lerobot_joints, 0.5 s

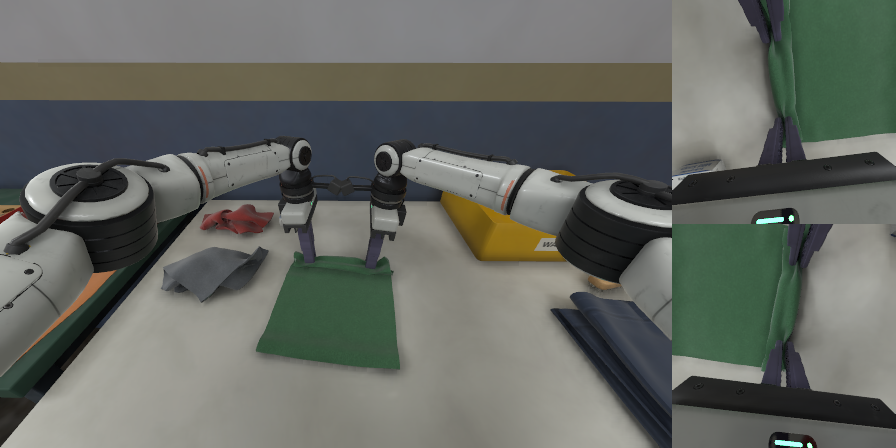R joints 92 12 -97 52 100 -83 -45, 600 -84 22, 0 9 -100, 100 -10 -1, 8. L joints 96 1 -112 36 116 -81 -65, 617 65 23, -2 -8 -100, -99 11 1, 7. Torso joints 283. Base. Head 0 36. Camera 157 0 448, 81 0 -58, 0 -100 0
{"right_j1.pos": 92.5, "right_j2.pos": 11.7, "right_j3.pos": -97.4, "right_j4.pos": 51.9, "right_j5.pos": 100.3, "right_j6.pos": -82.7, "right_j7.pos": -44.8, "right_grip.pos": 6, "left_j1.pos": 96.0, "left_j2.pos": 1.0, "left_j3.pos": -112.0, "left_j4.pos": 35.8, "left_j5.pos": 115.8, "left_j6.pos": -81.0, "left_j7.pos": -64.6, "left_grip.pos": 5, "t1.pos": 282.7, "forward.pos": 0.0, "left.pos": 0.0, "turn_left.pos": 0.0, "pan.pos": 0.1, "tilt.pos": 35.6}

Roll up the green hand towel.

{"right_j1.pos": 97.3, "right_j2.pos": 22.5, "right_j3.pos": -100.9, "right_j4.pos": 81.0, "right_j5.pos": 86.3, "right_j6.pos": -71.7, "right_j7.pos": -25.0, "right_grip.pos": 6, "left_j1.pos": 105.7, "left_j2.pos": 16.2, "left_j3.pos": -116.1, "left_j4.pos": 73.8, "left_j5.pos": 102.8, "left_j6.pos": -60.3, "left_j7.pos": -42.0, "left_grip.pos": 5, "t1.pos": 282.6, "forward.pos": 0.1, "left.pos": 0.0, "turn_left.pos": 0.0, "pan.pos": 0.0, "tilt.pos": 35.6}
